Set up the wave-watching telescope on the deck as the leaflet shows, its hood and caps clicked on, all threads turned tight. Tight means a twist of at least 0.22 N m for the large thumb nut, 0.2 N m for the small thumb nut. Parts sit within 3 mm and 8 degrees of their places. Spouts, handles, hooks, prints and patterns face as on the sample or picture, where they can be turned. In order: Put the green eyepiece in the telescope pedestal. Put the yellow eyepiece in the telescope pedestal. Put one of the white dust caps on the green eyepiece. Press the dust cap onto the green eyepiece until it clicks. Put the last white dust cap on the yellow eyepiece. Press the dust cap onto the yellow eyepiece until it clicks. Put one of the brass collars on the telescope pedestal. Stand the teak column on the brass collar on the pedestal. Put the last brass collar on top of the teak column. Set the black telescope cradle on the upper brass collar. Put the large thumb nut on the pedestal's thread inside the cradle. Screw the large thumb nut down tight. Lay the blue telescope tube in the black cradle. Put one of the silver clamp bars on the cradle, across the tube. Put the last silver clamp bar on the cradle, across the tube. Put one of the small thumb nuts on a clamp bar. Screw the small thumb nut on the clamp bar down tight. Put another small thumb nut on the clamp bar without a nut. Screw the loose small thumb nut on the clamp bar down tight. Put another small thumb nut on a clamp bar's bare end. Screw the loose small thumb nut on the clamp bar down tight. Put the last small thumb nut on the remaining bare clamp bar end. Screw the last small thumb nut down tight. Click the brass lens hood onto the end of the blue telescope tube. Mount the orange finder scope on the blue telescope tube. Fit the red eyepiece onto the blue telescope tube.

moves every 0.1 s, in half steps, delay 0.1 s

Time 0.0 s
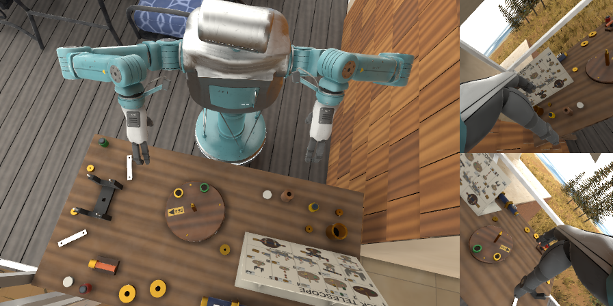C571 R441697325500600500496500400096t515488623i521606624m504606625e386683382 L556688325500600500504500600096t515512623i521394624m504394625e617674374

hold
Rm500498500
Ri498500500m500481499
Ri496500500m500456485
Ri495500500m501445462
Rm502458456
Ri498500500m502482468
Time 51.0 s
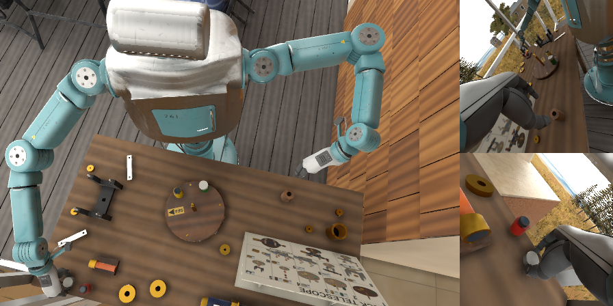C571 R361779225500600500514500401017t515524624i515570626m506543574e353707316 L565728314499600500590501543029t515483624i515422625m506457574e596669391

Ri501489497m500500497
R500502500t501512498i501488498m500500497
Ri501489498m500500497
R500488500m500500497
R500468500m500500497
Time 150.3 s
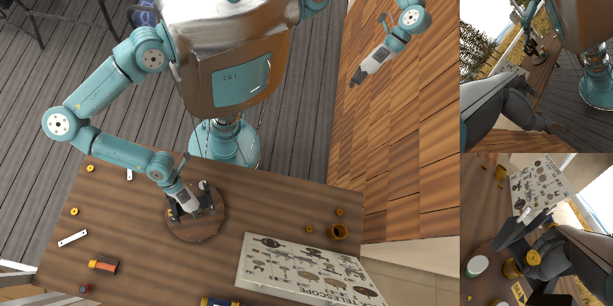C571 R470748288499600501552501415031t515523624i524569625m506569625e389683332 L609707389500600500572500570033t515486624i515420625m506456574e613642470

R502498499497616499500t502516496m500492497
R502498499498602501500t501507499i500497500m500496499
R502498499498582501500t501500500i500501500m500501500
R502498499501550502500t500499500m500501500
R502498499501522502500t501499500i500502500m500502500
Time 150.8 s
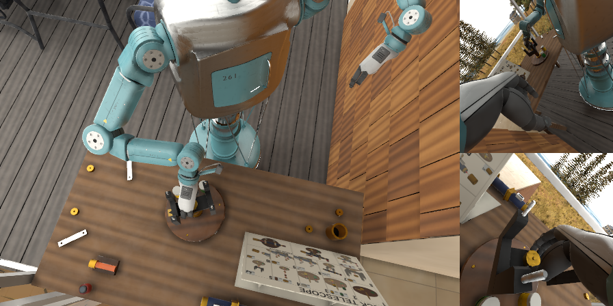C571 R470748288500600500474500404032t514522624i524569625m506569625e405706332 L610707389500600500572500570033t515486624i515420625m506456574e613642470

Rt501499500i500503500m500502500
Rt501497500i500505500m500504500
Rt500494500i500506500m500507500
Rt500495500i500505500
Rt500497500
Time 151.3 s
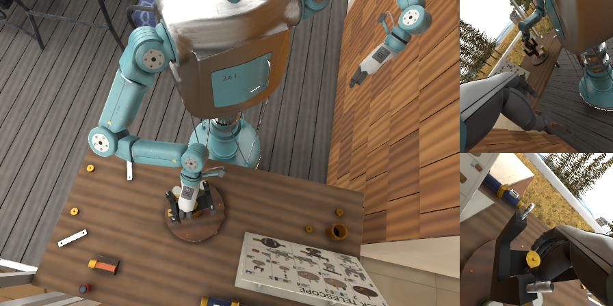C571 R470748288499600500464500407044t515517625i524576625m506576626e409708331 L610707389500600500572500570033t515486624i515420625m506456574e613642470

R501500502500496500500
R501500502500482500500
R498502501500462500500
R497502499500432500500e432438504
R500500500500408500500
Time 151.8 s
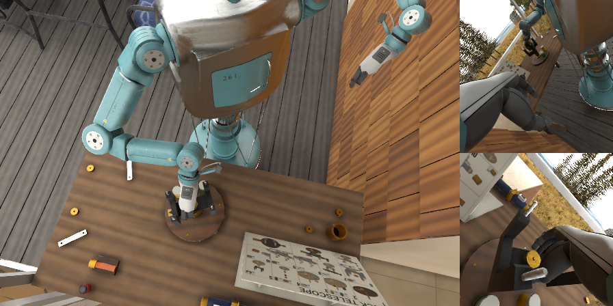C571 R470748288499600500483500402048t515515624i524578625m506578626e405705332 L610707389500600500572500570033t515486624i515420625m506456574e613642470

R500498500502396499500
R501500502502394499500
R498500501502396499500
R500498500501400497500
R499498498501410497500
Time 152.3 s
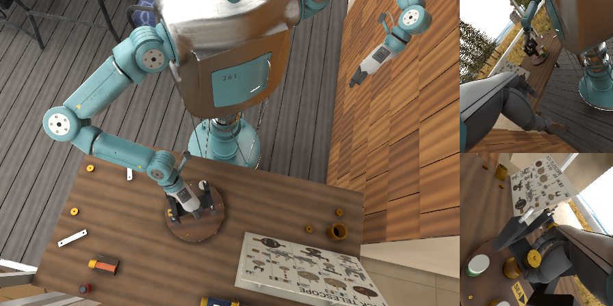C571 R470748289498600500567502426048t515515625i524578625m506578626e389684333 L610707389500600500572500570033t515486624i515420625m506456574e613642470

R498498496501420497500
R500498496502424499500
R501498497500424500500
R503500501499420498500
R501500502501412497500
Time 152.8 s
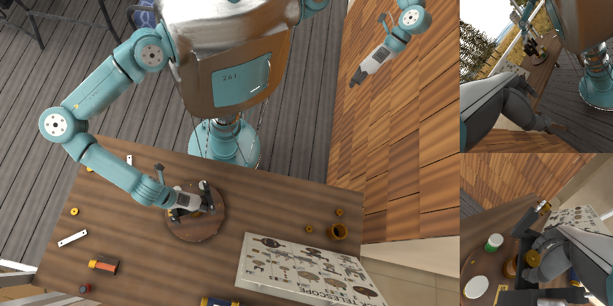C571 R470748288499600500599501487048t515515625i524578625m506578626e390680329 L609707389500600500572500570033t515486624i515420625m506456574e613642470

R503500501502400499500e555532456
R503498501500394500500
R502498499500394500500
R501500502501394502500
R500502500501394502500t500502500i500499500m500498500e584506449
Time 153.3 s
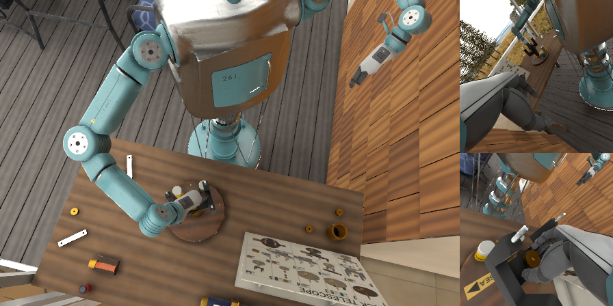C571 R470748288501600500573500569048t515515625i524578625m506578626e404687319 L610707389500600500572500570033t515486624i515420625m506456574e613643470

R500500500499394503500t500506500i500494500m500495500
R500500500499394503500t500506500i500490500m501495500
R498500501499406503500t500505500i500495500m500495500e562492472
R500500500499424503500t500505500i500496500m500494500e545476473
R499500498499470503500t500504500i500501500e516470482
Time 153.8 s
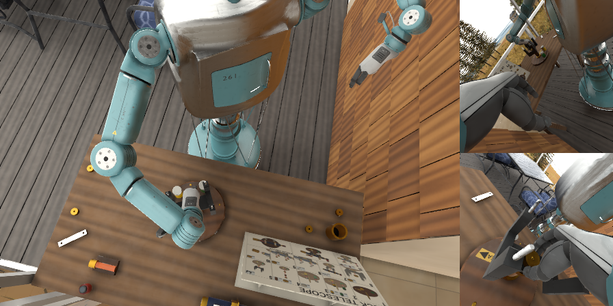C571 R470747288500600500493500600035t515521625i524571625m506572626e423688309 L610707389500600500572500570033t515486624i515420625m506456574e613642470

R497502499501522502500t500501500i500499500m500499500
R497502499500568500500t500507498i499496499m500497498
R498502501498596501500t501513497i499492498m500494497
R500500500498610501500t502516496i499492498m500492497
R500500500499616498500
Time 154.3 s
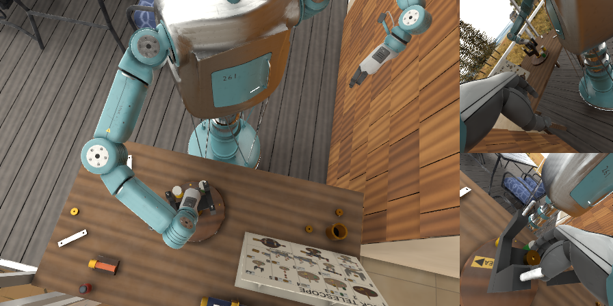C571 R470748288499600500534501594031t514524624i524570625m506569625e418684309 L609707389500600500572500570033t515486624i515420625m506456574e613643470

R500500500499616498500t502516496i499492498m500492497
R500500500499616498500m500492498
R500500500499612498500e423464552
R500500500499606498500
R500500500500598500500
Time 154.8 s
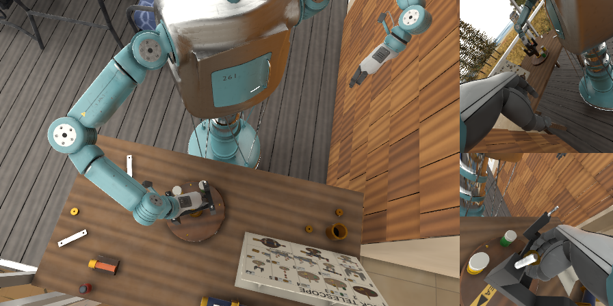C571 R470748288499600500598501521030t515524624i524569625m506569625e397680322 L609707389500600500572500570033t515486624i515420625m506456574e613643470

R500500500498586501500
R500500500499578498500
R501500502499574498500e484504523
R501500502500574500500
R501500502500578500500e498538521
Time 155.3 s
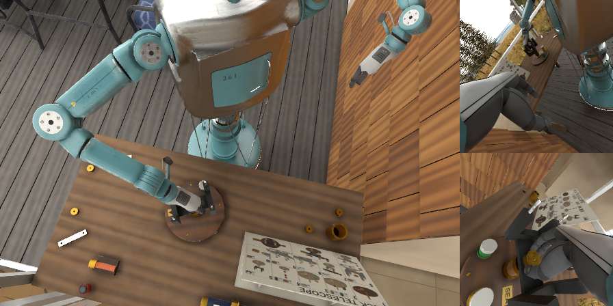C571 R470748288499600500587501451030t514524624i524569625m507569625e388675329 L609707389500600500572500570033t515486624i515420625m506456574e613642470

R502500499500584500500
R500500500499598498500t504516496
R502498499497610499500
R501498497498616501500
R502498499498610501500t502510498i499495499m500495498
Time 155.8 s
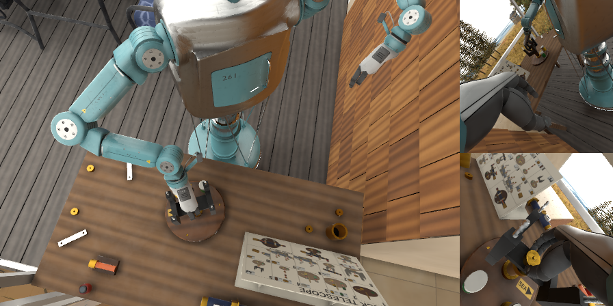C571 R470748288500600500522500402030t515524624i524569625m506569625e392689332 L609707389500600500572500570033t515486624i515420625m506456574e613642470

R502498499498590501500t500502500i500499500m500499500
R502498499501564502500t499500500i500501500m500501500
R500498500501534502500t500499500i500502500m500502500
Rt501499500i500503500m500502500
Rt501498500i500503500m500503500
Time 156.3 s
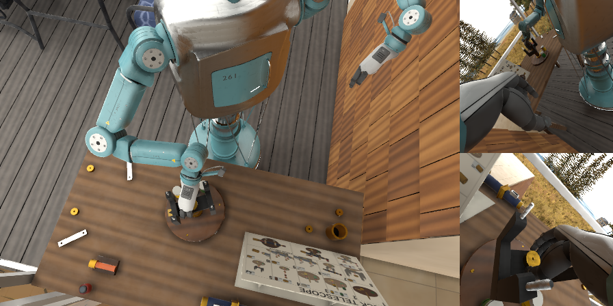C571 R470748288500600499464499407034t513521624i524571625m507571625e408706330 L610707389500600500572500570033t515486624i515420625m506456574e613642470

Rt501494500i500506500m500507500
Rt501494500
Rt501496500
hold
R500500500500488500500
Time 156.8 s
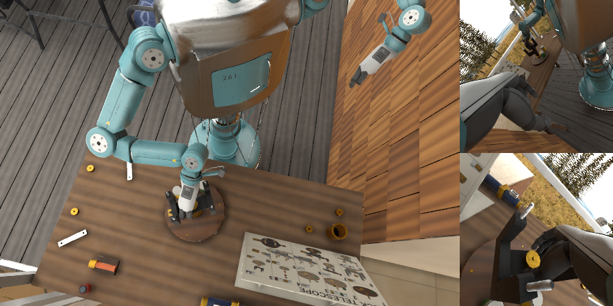C571 R470748288500600500464499407047t515516624i525577625m507578625e408706330 L610707389500600500572500570033t515486624i515420625m506456574e613642470

R500500500500470500500i499501501
R500502500500442500500
R500502500502416499500
R500500500502400499500
R498500501502396499500
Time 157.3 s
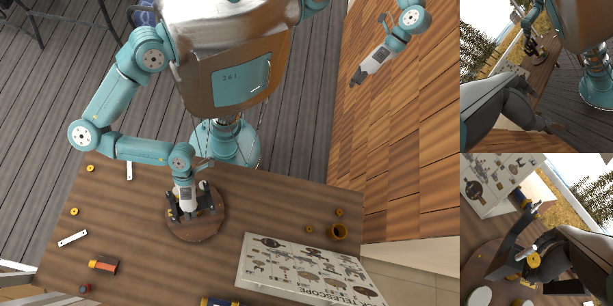C571 R470748288499600500510500401048t515515624i524578626m507578625e398698331 L609707389500600500572500570033t515486624i515420625m506456574e613642470

R499500503502396499500
R500498500502398499500e469426494
R499498498499406498500
R498498496499416498500
R498498496502424499500
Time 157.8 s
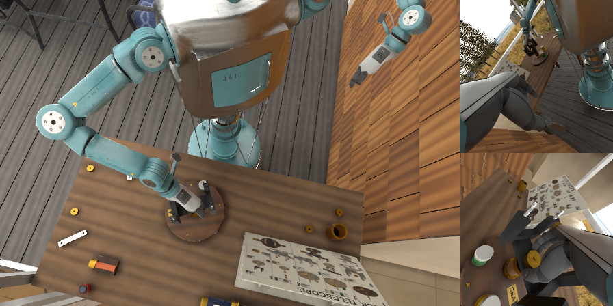C571 R470748289499600500583501445048t515515624i523578626m507578625e388679331 L610707389500600500572500570033t515486624i515420625m506456574e613643470

R499500498502424499500
R502500499502420499500
R503498501499414498500
R503498501499406498500
R503500503502398499500
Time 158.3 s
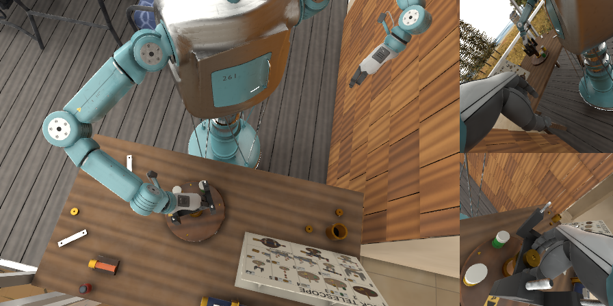C571 R469748288499600500600501504047t515515624i523578626m506577625e392681326 L609707389500600500572500570033t515486624i515420625m506456574e613643470

R503500501503394501500
R500500500500392500500e579520447
R500500500500394500500
R500500500499394503500t500505500i500494500m500495500e582500452
R501500502499394503500m500495500
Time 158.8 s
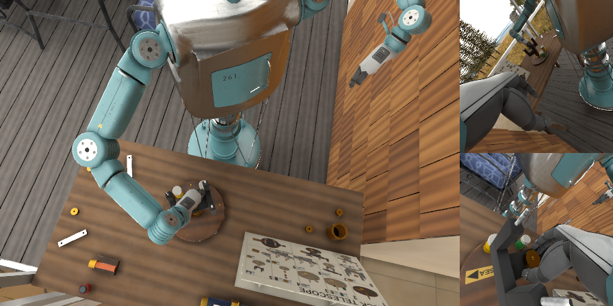C571 R470748288501600500550499587047t515516624i523578626m506577625e410687315 L609707389501600500572500570033t515486624i515420625m506456574e613643470

R500500500499400503500t500505500i500493500m500495500
R498500501499416503500t500504500i500494500m500495500e552490474
R498500501499448503500t500504500m500495500e529480481
R497500499499500503500t500504500
R499502498500550500500t500501500i500496499m500499500
